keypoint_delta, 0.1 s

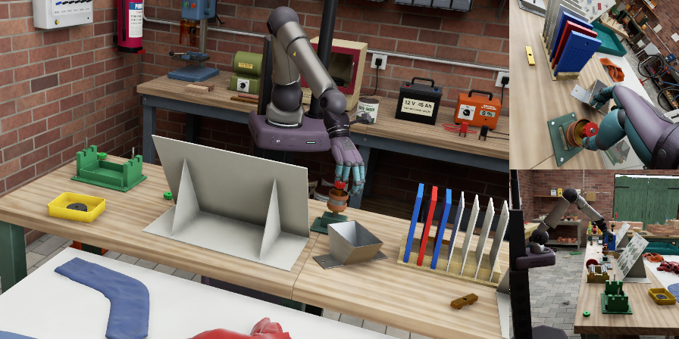R 314 584 1412, 0 100 0, 39 0 -92, 63, tips 9 2 124, 24 80 125, 7 80 125, -10 40 66, -21 39 59. Base. Camera 733, 3 37 93, 100 -9 0

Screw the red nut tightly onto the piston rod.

R517500497504500492498500506t509509501i500500500m500500500r500500500l500500500 B500500500
